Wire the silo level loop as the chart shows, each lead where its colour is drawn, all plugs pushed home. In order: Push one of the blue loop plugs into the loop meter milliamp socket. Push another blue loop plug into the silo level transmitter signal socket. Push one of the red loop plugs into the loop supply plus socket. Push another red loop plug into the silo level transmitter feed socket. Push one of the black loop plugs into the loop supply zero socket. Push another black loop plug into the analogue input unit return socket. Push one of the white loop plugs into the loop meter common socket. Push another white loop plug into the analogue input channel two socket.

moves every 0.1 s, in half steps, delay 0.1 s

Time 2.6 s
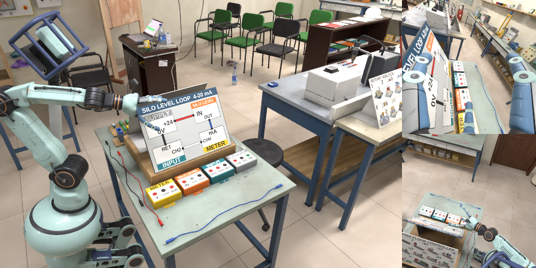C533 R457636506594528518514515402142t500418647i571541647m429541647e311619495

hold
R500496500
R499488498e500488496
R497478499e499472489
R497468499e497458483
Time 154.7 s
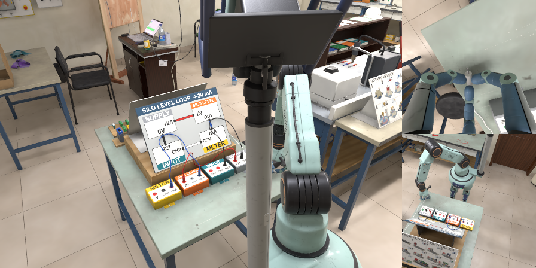C533 R583726508500600500407500536011t500487633i511507633m488508629e574587467

R503522489500502500500t500502499i498496498
R500514496t500501499i499499499
Rt500499500i500501500m498501503
Rt500497500i502502500m495502504
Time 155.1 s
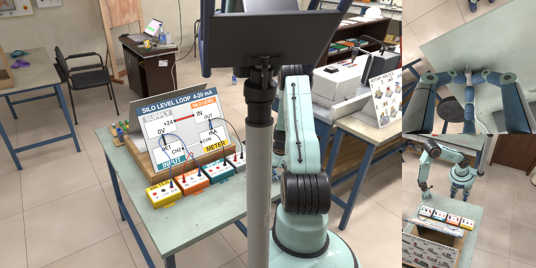C533 R585730504499600500407499537011t500487633i512507633m489508626e575589468

Rt500495500i504503500m494503504
hold
Rm494503505
Rm493503506
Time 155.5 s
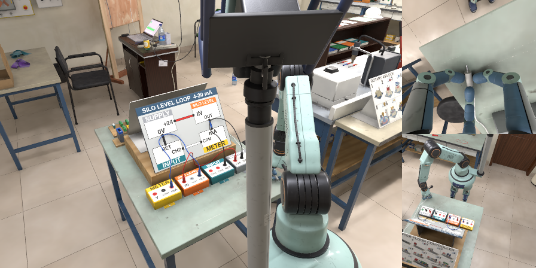C533 R585730504499600500407499537016t500483633i514509633m488508625e575589468

Rm493504506
Rm492504507
Rm491504507
Rm491505508
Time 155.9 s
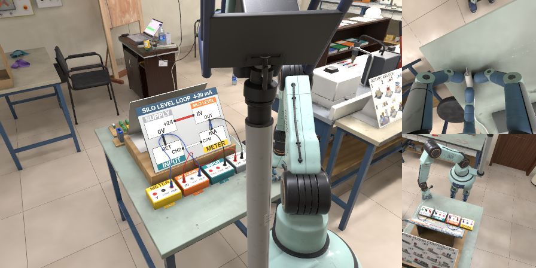C533 R585730504499600500407499537020t500481633i516510633m487509625e575589468

Rm490505509
R498496501
R498484501497498499500m490505509
R499478503496490500500t500499500i501500500m496502504
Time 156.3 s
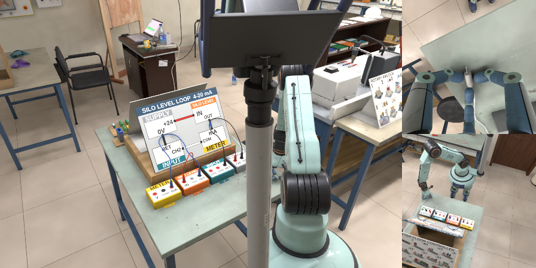C533 R585730504499600500407499537022t500481633i516510633m484510628e575588467

R498478505492482502500m502499499
R497482506488476502500t500499499i501500499m507496497
R496486509484472504500
R495490507484468504500m504497499
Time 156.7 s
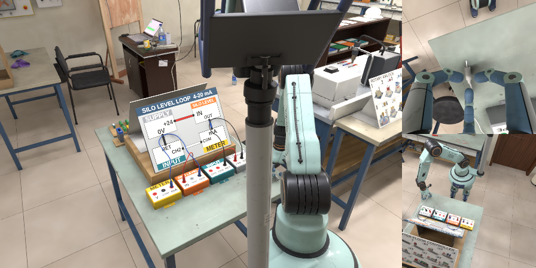C533 R584725504499600494403500526026t500480633i517510633m479512633e575587466

R495492507484468504500
R494492510483468503500
R494494510483468503500m500500501
R495496507484468504500
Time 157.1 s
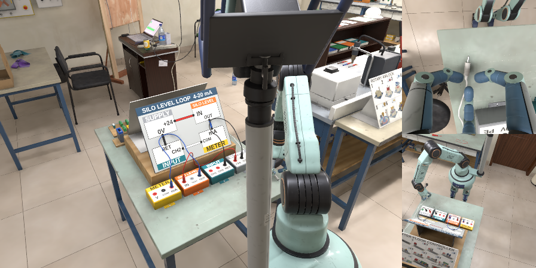C533 R583723506499598482400499502023t500480632i517510633m483509632e574590469

R495496507484468504500
R495496507484468504500
R494494510484468504500
R493494508483468503500
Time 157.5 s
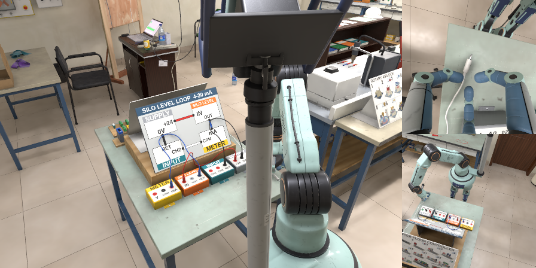C533 R582722507502595470403495477023t500480632i517510633m483510633e572594472

R495496507483468503500
R495496507484470504500
R495496507484470504500
R495496507484468504500
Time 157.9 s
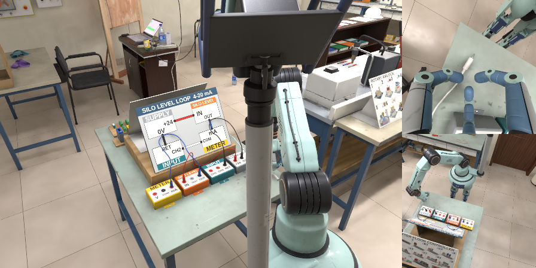C533 R581720509508591459411488456023t500480632i517510633m483510633e570599475

R493494508484468504500
R492496507483468503500
R492496507483468503500
R495496507486472503500
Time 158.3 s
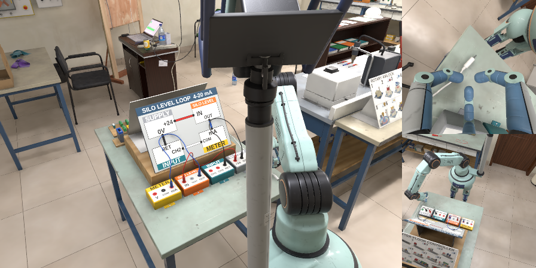C533 R580719510516587452423480439023t500480632i517510633m483510633e567604478

R497496506489474504500
R496498505490480503500
R497498502494490501500
R498500501497496499500
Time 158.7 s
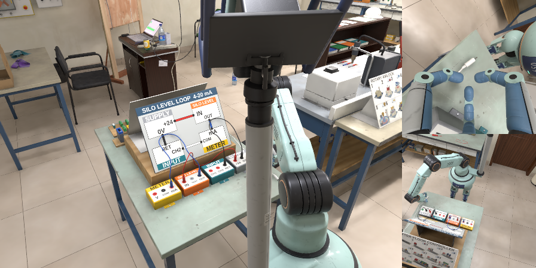C533 R579718511525581447439471426023t500480632i517510633m483510633e564608480

R500500500
hold
hold
hold
R505504493500502500500
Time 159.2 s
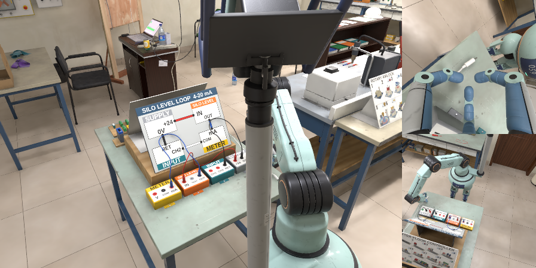C533 R579718511526581447440470426023t500480632i517510633m483510633e563609480

R512510484500504500500
R522518474500508500500
R527524466500512500500
R525528467502510499500
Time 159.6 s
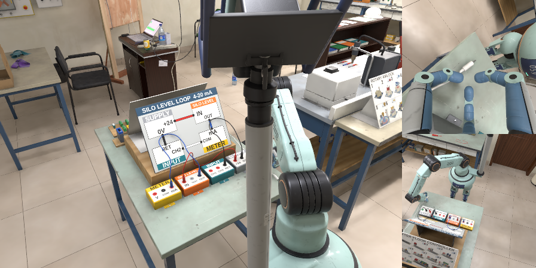C533 R581720508524581446438470428023t500480632i517510633m483510633e565608480

R519532476502508499500
R509530488
R503526496
R502518499
